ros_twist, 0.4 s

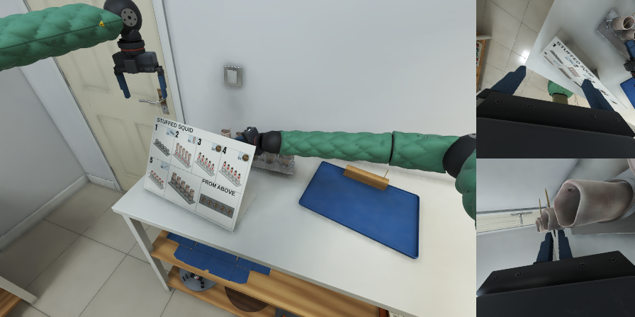R 909 -3 121, 67 61 -42, -15 -45 -88, 12. L 806 300 374, 0 0 -100, 0 -100 0, 110. Base. Camera 152 2 640, 77 0 -63, 0 -100 0

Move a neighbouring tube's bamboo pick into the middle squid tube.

right_twist: {linear: {x: 0.001, y: -0.001, z: -0.001}, angular: {x: 0.00, y: 0.00, z: 0.00}}
right_gripper: {position: 0.000}
left_twist: {linear: {x: 0.000, y: 0.000, z: 0.000}, angular: {x: 0.00, y: 0.00, z: 0.00}}
left_gripper: {position: 0.110}
cmd_vel: {linear: {x: 0.000, y: 0.000}, angular: {z: 0.000}}
